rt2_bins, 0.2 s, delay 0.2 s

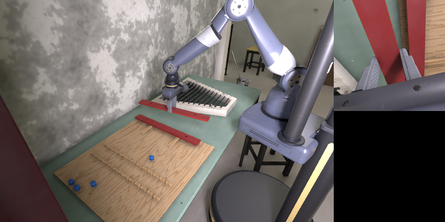R 424 347 112, 0 1 -100, -43 90 1, 37. Base. Camera -247 852 615, 70 -49 -53, -59 -81 -3

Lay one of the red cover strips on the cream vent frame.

0 140 94 129 127 128 138 255 128 128 128
